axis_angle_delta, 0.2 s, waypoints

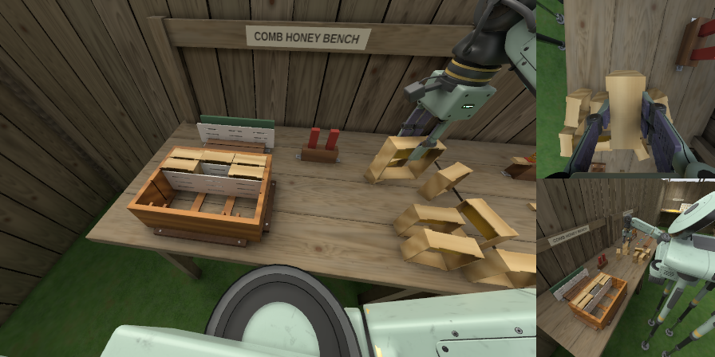R 610 -273 255, 3 -1 -100, 99 14 3, 39. Base. Head 8 49. Camera 233 11 519, 65 9 -75, 14 -99 0

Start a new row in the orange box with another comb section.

position: -0.7 5.3 0.7; rotation: 0.52 -0.75 -0.41 1.2; gripper: 3.5
